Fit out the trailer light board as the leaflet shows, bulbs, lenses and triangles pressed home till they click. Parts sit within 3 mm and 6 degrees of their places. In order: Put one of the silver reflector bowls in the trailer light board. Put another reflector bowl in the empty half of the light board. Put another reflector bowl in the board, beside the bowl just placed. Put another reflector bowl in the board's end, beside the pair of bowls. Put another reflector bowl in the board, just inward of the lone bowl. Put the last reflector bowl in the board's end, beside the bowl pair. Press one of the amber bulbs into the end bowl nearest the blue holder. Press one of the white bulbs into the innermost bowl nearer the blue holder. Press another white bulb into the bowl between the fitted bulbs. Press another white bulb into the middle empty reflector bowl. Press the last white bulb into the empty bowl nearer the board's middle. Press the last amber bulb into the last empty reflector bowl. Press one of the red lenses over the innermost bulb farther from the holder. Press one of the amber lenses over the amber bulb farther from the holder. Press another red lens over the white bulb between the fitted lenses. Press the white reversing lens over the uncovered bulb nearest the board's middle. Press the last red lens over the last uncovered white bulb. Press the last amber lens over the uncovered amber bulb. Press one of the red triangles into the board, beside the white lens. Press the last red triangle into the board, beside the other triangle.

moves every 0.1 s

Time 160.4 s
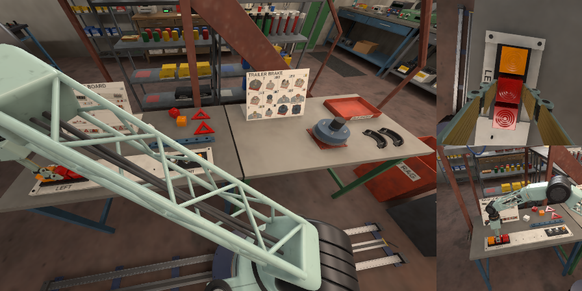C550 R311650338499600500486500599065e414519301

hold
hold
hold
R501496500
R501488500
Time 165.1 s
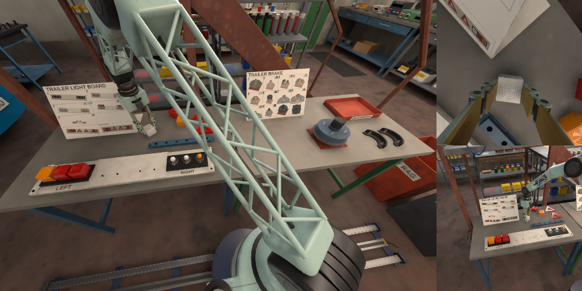C550 R388657417500600500566500575054e455504347

R515480482500506500500
R525478470500510500500
R533479460499513500500
R537480456498514499500
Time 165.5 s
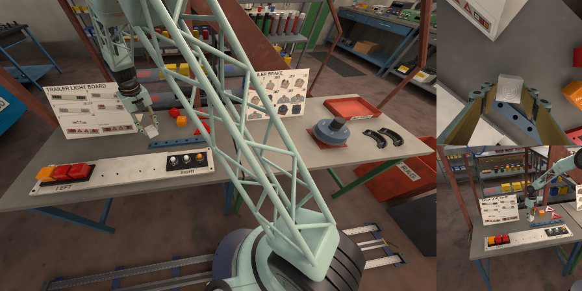C550 R397649406498600502575500566054e463489338

R538484455498515498500
R538484455497515498500
R538484455497515498500
R539484455497515498500
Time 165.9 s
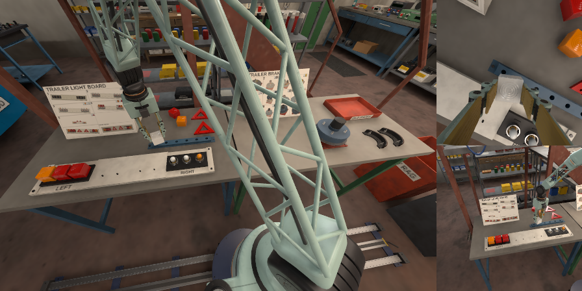C550 R416641383498600502590501545054e474473325

R539484455497515497500
R538484455498515498500
R538486455498516498500
R537491457497515498500
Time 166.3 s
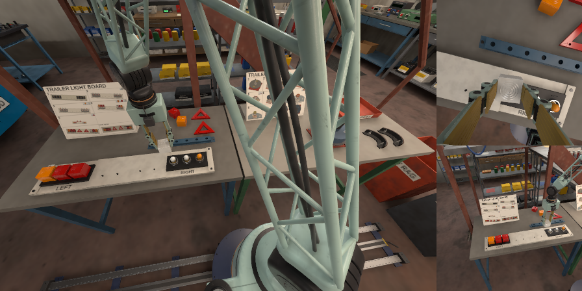C550 R432635364498600503597501522054e486460311

R527512468497511498500
R516532481497506498500
R506535492
R502523498
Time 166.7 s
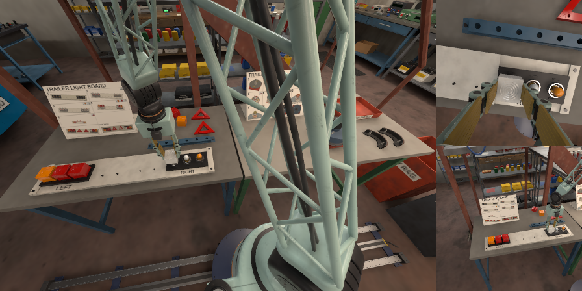C550 R438645356500600500599500515054e485461311

R500510500
hold
hold
hold
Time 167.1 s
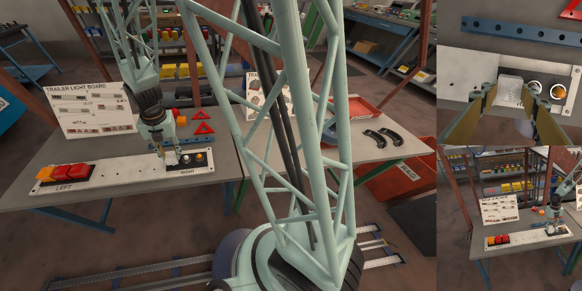C550 R438647357500600500599500515054e484462313

R500501500
R501501500500501500500
R501502500
R501503500
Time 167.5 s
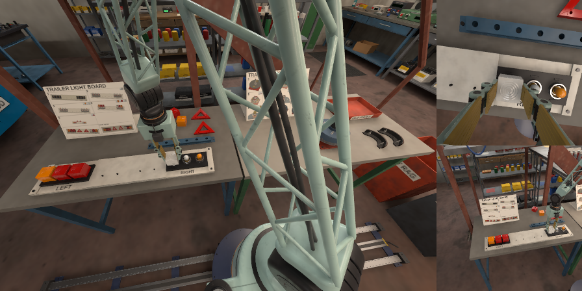C550 R439648357500600500599500514054e483462313

R500504501
R500505501
R499505500
R500505500
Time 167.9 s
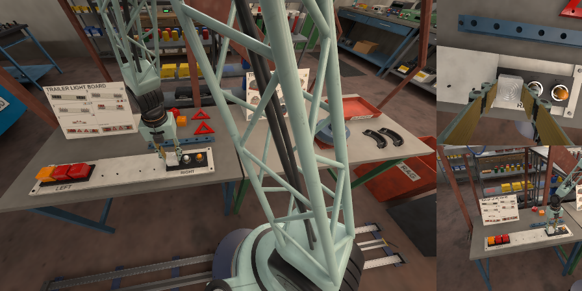C550 R439650357500600500599500514054e482463315

R500505500
R500505500
R500505500
R500506500
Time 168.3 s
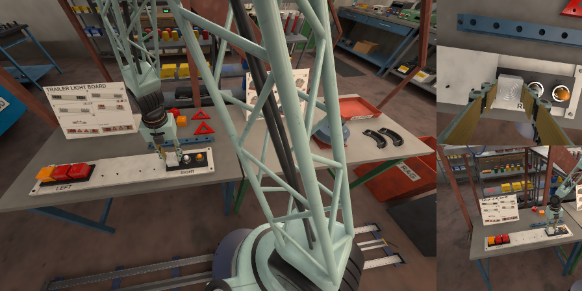C550 R439651357500600500599500514054e481464316

R500508500
R500510500
R500500500
hold
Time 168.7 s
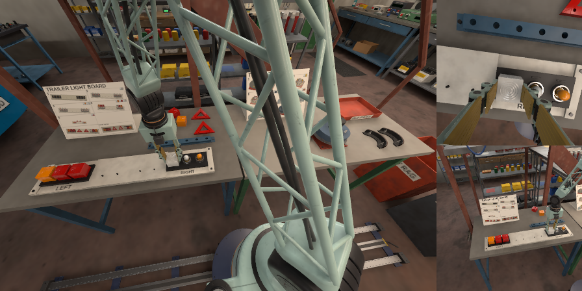C550 R439651357500600500599500514054e482464315

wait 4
R500498500
R500497500
hold
hold
R500500500
hold
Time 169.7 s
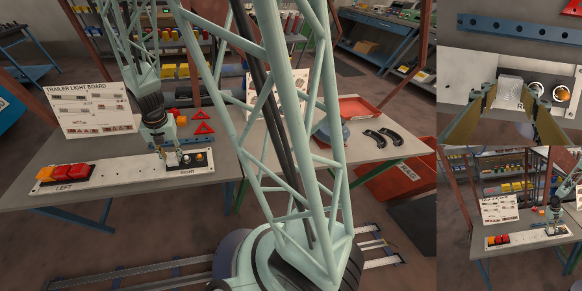C550 R439651357500600500599500514054e481464315

hold
hold
R500500500500500500511
hold
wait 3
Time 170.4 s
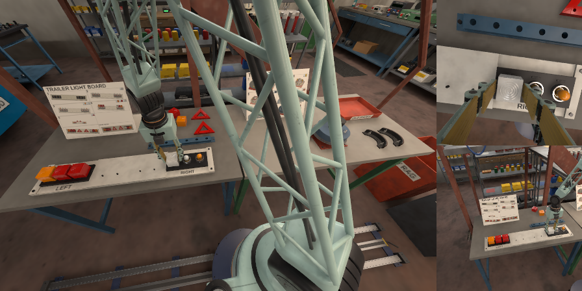C550 R439651357500600500599500514066e481464315

hold
R500496500
R500487500
R500475503500499500500
R498464513500497500500
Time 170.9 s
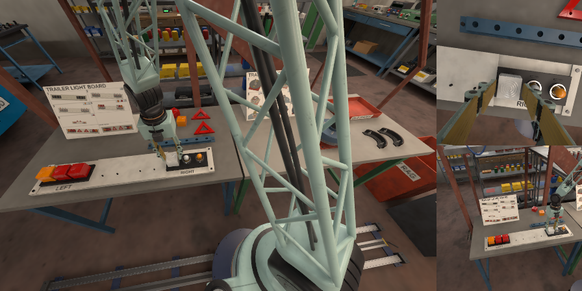C550 R439646357500600501599500514066e485461312

R495465527500494499500
R491482546499491499500
R488501560499488499503
R488509566500487500503
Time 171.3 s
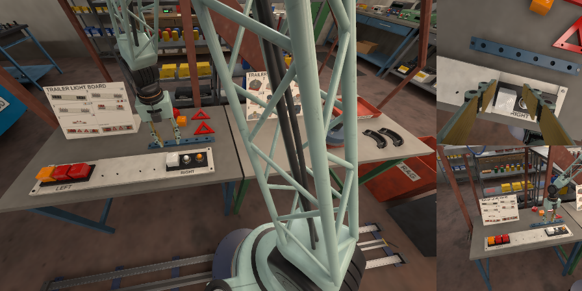C550 R435637375500600499596500527066e487463318

R488509564501487500503
R489509565502487500500
R488510565502486500500
R488509564502486501500
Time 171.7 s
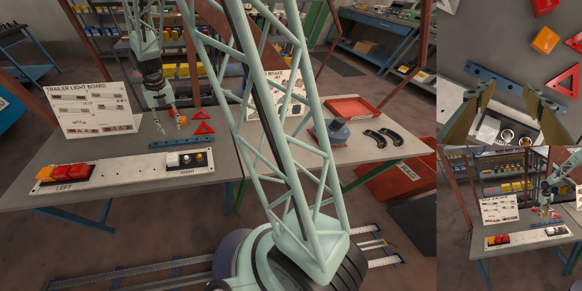C550 R430640402501600498589500546069e482475335

R488509565503487501500
R488510565503487501500
R488509565503487501500
R488510565503487501500
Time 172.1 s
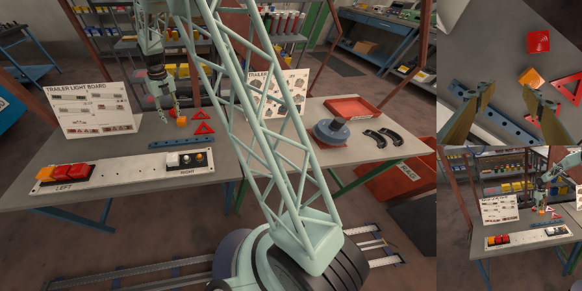C550 R425643429501600498578500563069e478490352

R489510563503487501500
R489510561503487501500
R490508553503489502500
R493507538503492502500
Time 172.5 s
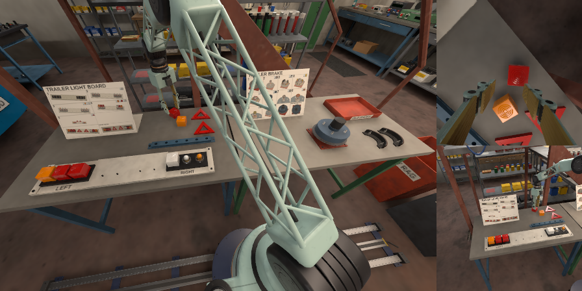C550 R420646454501600498565501576069e475508367

R496504522503495501500
R498503510
hold
R500500500
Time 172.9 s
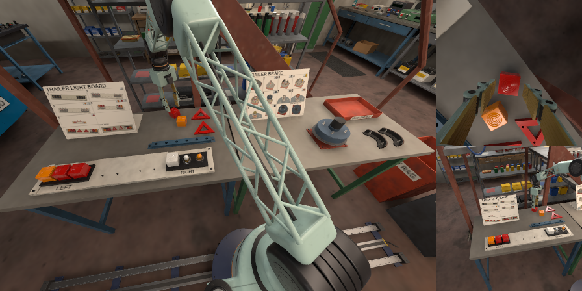C550 R419648460501600499561500579069e475513370

hold
hold
R500509500
R499518499
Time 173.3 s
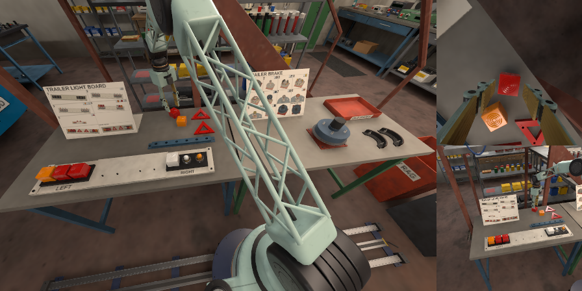C550 R419649460500600500561500579069e475512370

R499524499
R500521499
R500514500
R500507500500500501477
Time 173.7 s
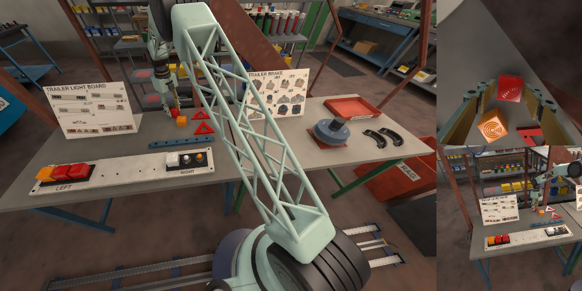C550 R419657460500600500561500579069e473516371

R500502500
hold
hold
hold
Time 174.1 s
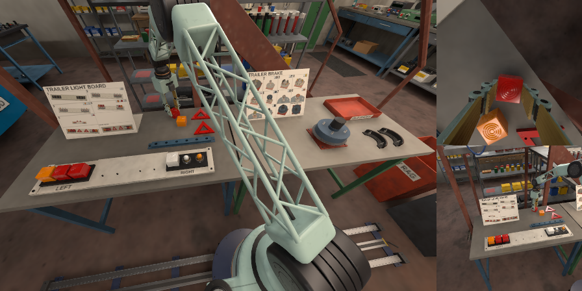C550 R419658460500600500561500579054e474516372

hold
R500494500
R500484499
R502468494500499500500
R505459487500497499500
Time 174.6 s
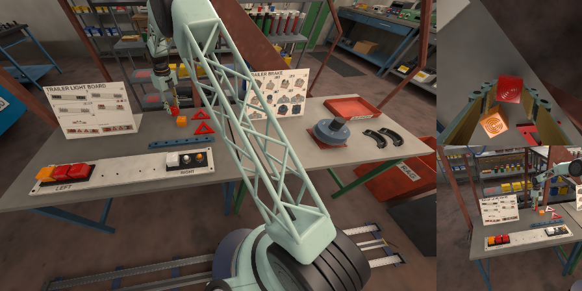C550 R419651459499600500561500579054e475512369

R511464470500493499500
R517478453499489499500
R520487444499488499500
R521489443498488499500
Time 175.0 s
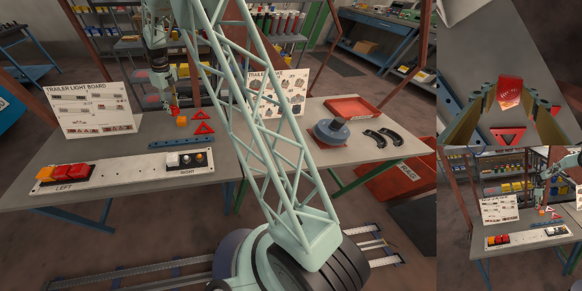C550 R425640441499600503549498587054e480492355

R521490444497487499500
R521491444497487499500
R521491443497487498500
R521491443497487498500
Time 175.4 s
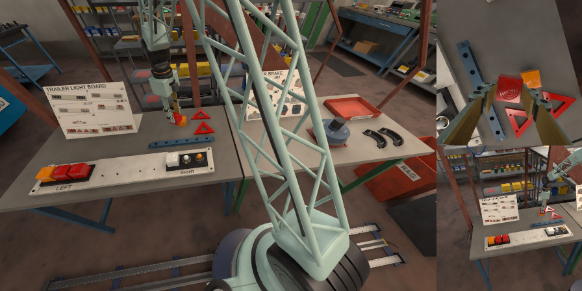C550 R434636417498600503531498595054e487476340

R521492444497487498500
R521491444497487499500
R520491444497487499500
R521491443497488499500
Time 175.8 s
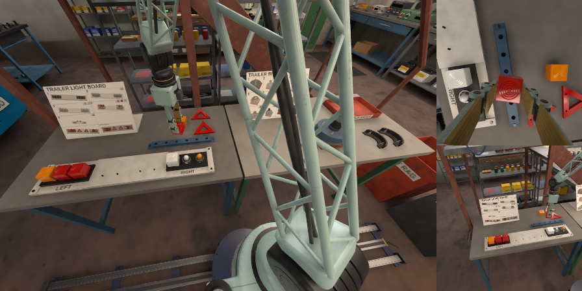C550 R442633396498600503515498599054e494463324

R521491443497488498500
R521493444497487498500
R520501445498487499500
R518512450498489499500
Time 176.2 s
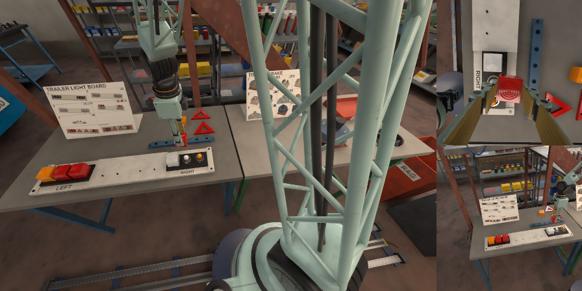C550 R452630369498600503493497600054e501454309

R512529467497493499500
R506542485497496499500
R501539496
R500524499
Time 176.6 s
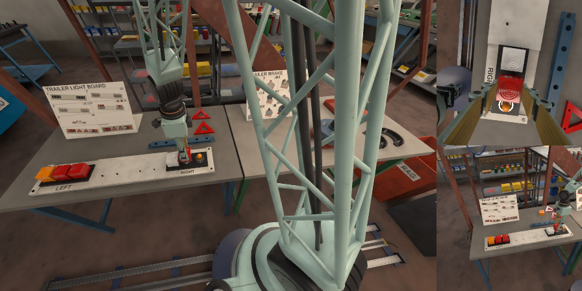C550 R456645359500600500486500599054e495458314

R500509500
R500503500
hold
hold
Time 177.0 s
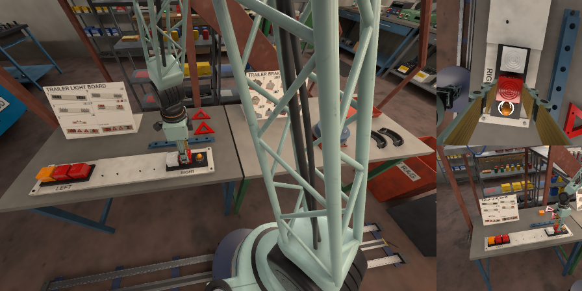C550 R456647359499600500486500599054e493459315

hold
R500501501
R499502501500499499500
R499503501
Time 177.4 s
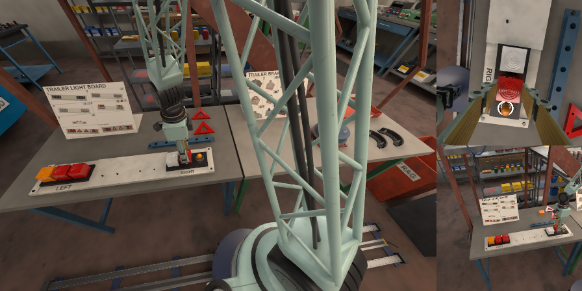C550 R455648359500600500485500599054e493460316

R500504500
R500505500
R500505500
R500505500
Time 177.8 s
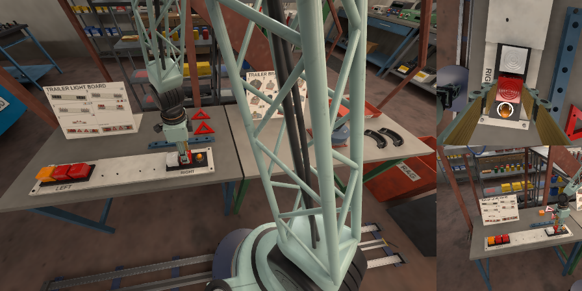C550 R456650359500600500485500599054e491461317

R500505500
R500505500
R500505500
R500507500
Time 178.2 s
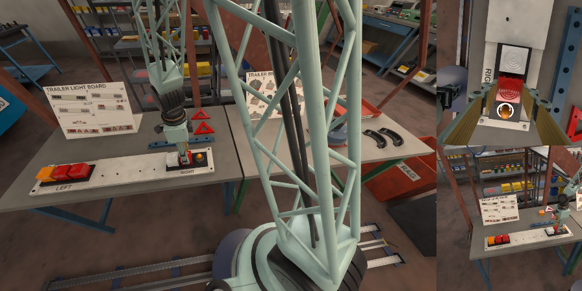C550 R455651359500600500485500599054e491461318

R500509500
R500511500
R500500501
hold
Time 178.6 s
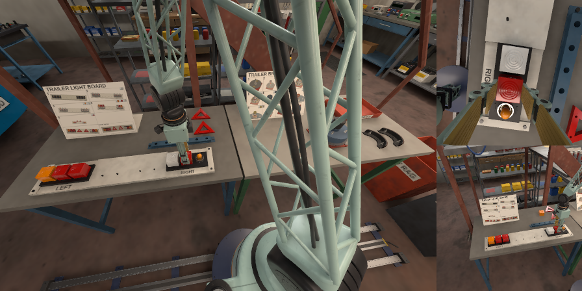C550 R456651359500600500485500599054e491461318

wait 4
R500498500500500500500
R500497500
hold
hold
R500500500
hold
hold
hold
R500500500500500500511
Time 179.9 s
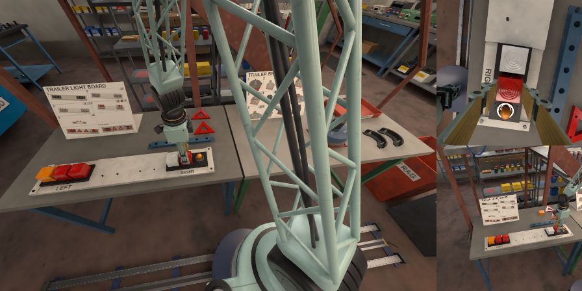C550 R456651359500600500485500599054e491461318

hold
hold
hold
hold
hold
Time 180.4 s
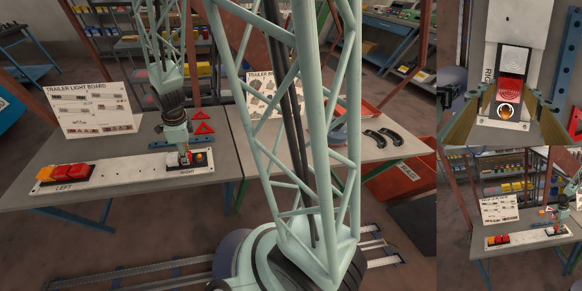C550 R456651359500600500485500599066e491461318

R500496500
R500488500
R500476502
R498462505
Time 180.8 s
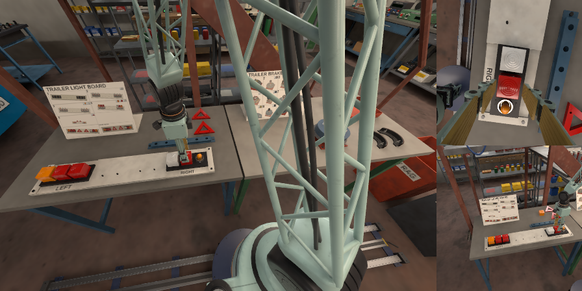C550 R456644360500600500485500599066e494459315

R496458515500501500500
R491472535500502500500
R487491552499503499503
R485506559499503499500
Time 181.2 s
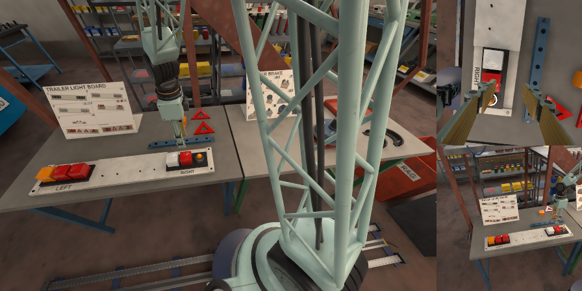C550 R451634376500600499488501599067e498457314

R485512560500503500500
R485514561501504500500
R486514560502504500500
R486514559503503500500
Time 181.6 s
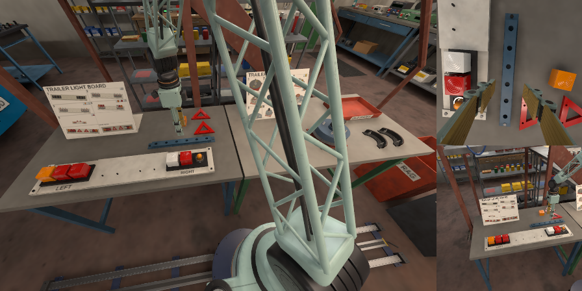C550 R445639401501600497494503600069e492469332

R486515560503503501500
R485514561503503501500
R485514559503503501500
R486514556503503501500
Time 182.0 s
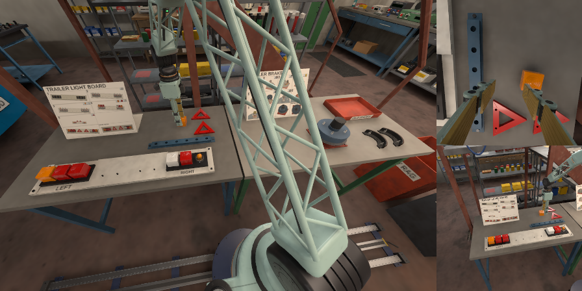C550 R439644426501600497498503600069e487483349

R489512549503503501500
R492509535503502501500
R495505520
R498503509
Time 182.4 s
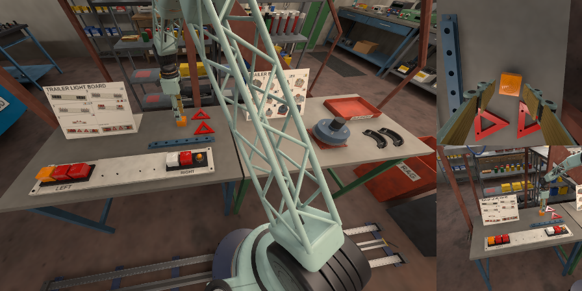C550 R436647438500600498500502600069e484493358

hold
hold
hold
R500509500501501500500
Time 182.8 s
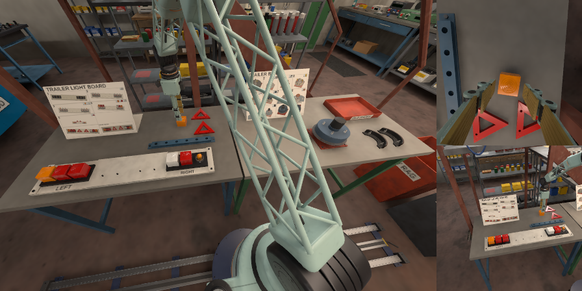C550 R436648439500600500500500600069e484492358

R500518500
R500523500
R501521499
R500514500
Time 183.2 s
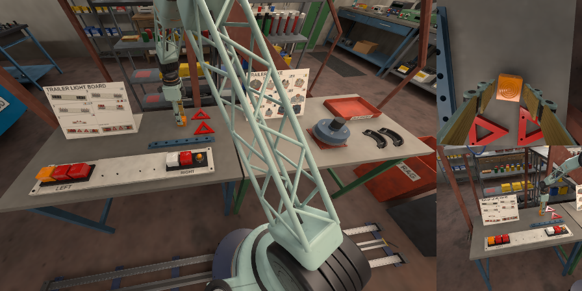C550 R436657438500600500501500600069e482496360

R500507500501500500477
R500501500
R500501500
hold
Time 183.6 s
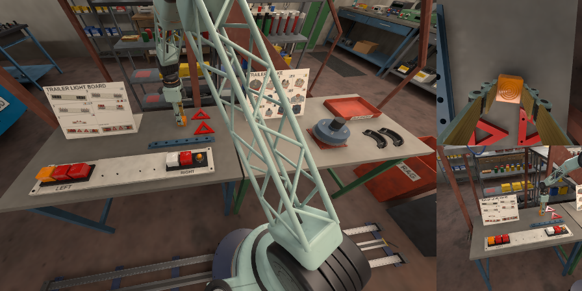C550 R436658439500600501501499600055e482497361

hold
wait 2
R502494497
R504487491
R510479478500499500500
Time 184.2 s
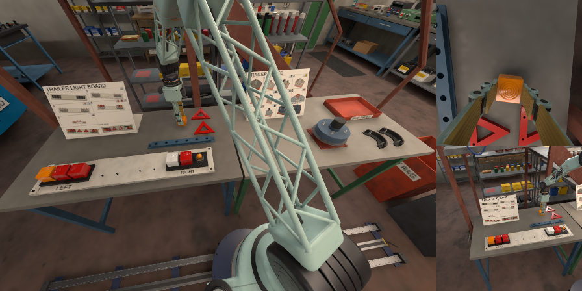C550 R437655437500600501501499600054e483494359

R517477465499498500500
R522478455499497500500
R524480450499497499500
R524482447498497499500
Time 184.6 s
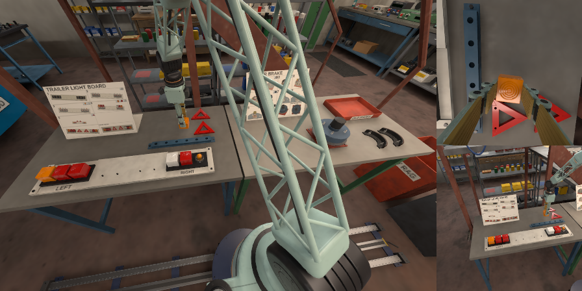C550 R444647422499600503498497600054e490478345

R524482447497497498500
R525483447497497498500
R525483448497497498500
R525483448497497499500
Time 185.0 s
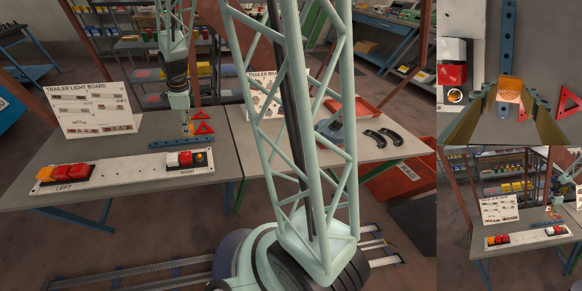C550 R456639397499600504493496600054e498464329

R525483448497497499500
R525483447497497498500
R524484448497497498500
R523493450
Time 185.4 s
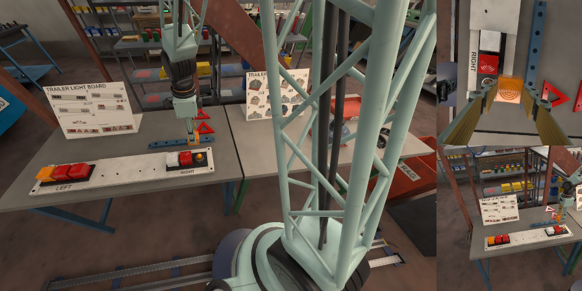C550 R466632374499600504489496599054e507453312

R521506455497498499500
R513526472497498499500
R505541490
R500538501
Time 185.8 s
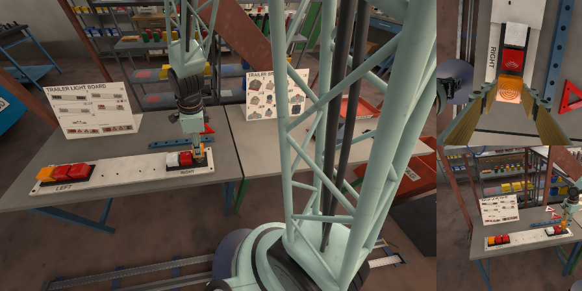C550 R472638362499600503486497599054e506454312

R500524500
R501509499
R500503500
hold
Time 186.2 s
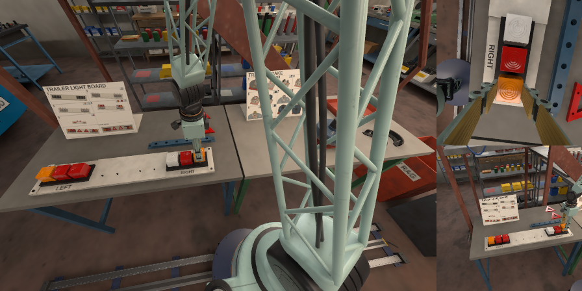C550 R472647361500600501486499599054e502457318

hold
hold
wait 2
R500499501
hold
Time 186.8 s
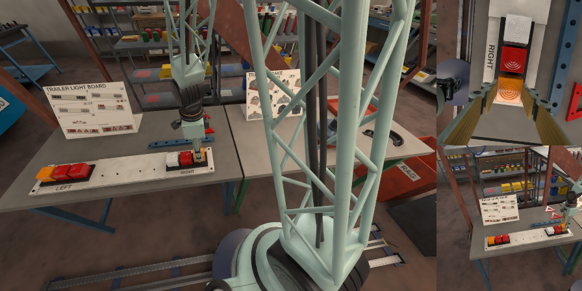C550 R472647362500600501486499599054e502457318

hold
hold
R500501499
hold
R500502499
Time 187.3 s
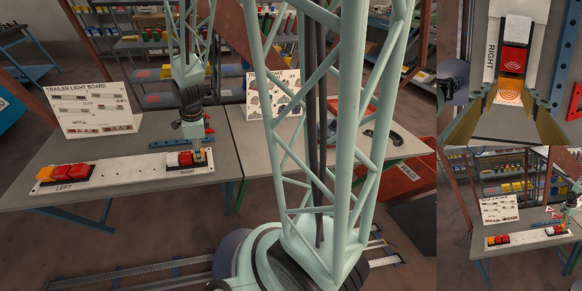C550 R472647361500600501486499599054e502457318

R500503499
R500505500
R500505500
R500505500
